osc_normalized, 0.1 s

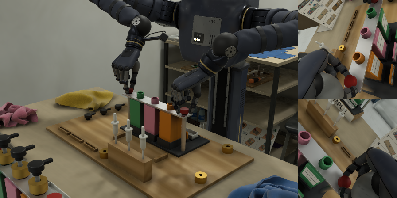R 525 -58 957, 0 1 -100, 99 14 0, 10, tips 14 29 124, 16 63 126, 6 45 63, -10 43 56, -22 42 51. L 567 191 954, -1 0 -100, -54 84 0, 9, tips 17 -30 124, 15 -65 125, 6 -45 63, -10 -42 56, -22 -41 51. Base. Camera 1445 732 1371, -74 -57 -35, -61 79 0

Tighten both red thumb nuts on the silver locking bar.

[0.000, 0.002, 0.000, 0.007, -0.007, -0.128, 1.00, 0.000, 0.000, 0.000, 0.000, 0.000, 0.000, 0.000, 0.000, 0.000, 0.000, 0.000, 0.000, 0.000, 0.000, 0.000, -0.003, -0.001, 0.000, 0.010, 0.006, -0.129, 1.00, 0.000, 0.000, 0.000, 0.000, 0.000, 0.000, 0.000, 0.000, 0.000, 0.000, 0.000, 0.000, 0.000, 0.000, 0.000, 0.000, 0.000, 0.000]
